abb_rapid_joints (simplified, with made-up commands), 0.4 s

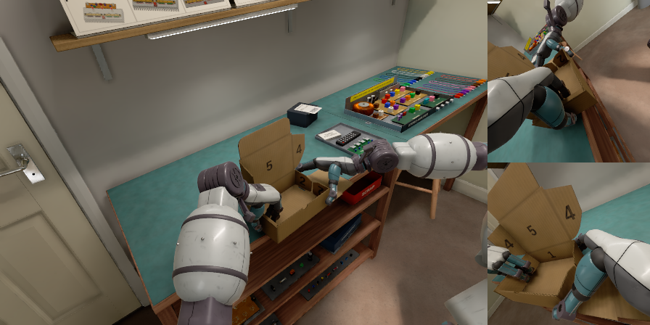R joints 51 47 -47 117 46 -27 73, 640 -14 832, -1 87 -50, 100 2 1, 119, tips 21 -25 144, 29 146 143, 7 142 148. L joints 57 47 -31 112 80 -77 -47, 623 185 832, 10 0 -100, -7 100 -1, 28, tips 21 -34 153, 30 -84 155, 6 -82 154. Torso joints 423. Base. Camera 159 499 1431, 72 -42 -56, -57 -82 -11
T_ROB_R: MoveAbsJ [51.0,47.4,-47.3,116.9,45.8,-27.1,73.0], v10, fine, tool0;
T_ROB_R: g_MoveTo 119.0;
T_ROB_R: Set_thumb [20.7,-24.9,144.3];
T_ROB_R: Set_index [29.4,145.7,143.4];
T_ROB_R: Set_middle [6.5,141.9,147.5];
T_ROB_L: MoveAbsJ [56.9,47.1,-31.0,112.4,80.2,-77.4,-47.5], v10, fine, tool0;
T_ROB_L: g_MoveTo 28.0;
T_ROB_L: Set_thumb [21.3,-34.4,153.4];
T_ROB_L: Set_index [30.3,-83.9,155.4];
T_ROB_L: Set_middle [5.8,-81.6,154.2];
Set_torso [423.0];
Set_base [0.0,0.0,0.0];

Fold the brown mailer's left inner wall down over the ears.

T_ROB_R: MoveAbsJ [51.3,47.4,-47.6,116.7,46.5,-27.4,73.1], v10, fine, tool0;
T_ROB_R: Set_thumb [20.7,-12.9,149.3];
T_ROB_R: Set_index [28.2,138.7,146.7];
T_ROB_R: Set_middle [5.7,135.7,149.4];
T_ROB_L: MoveAbsJ [57.1,46.9,-31.5,112.3,79.3,-77.7,-47.2], v20, fine, tool0;
T_ROB_L: g_MoveTo 25.5;
T_ROB_L: Set_thumb [21.6,-34.8,153.8];
T_ROB_L: Set_index [29.4,-80.9,154.3];
T_ROB_L: Set_middle [5.8,-80.0,154.9];
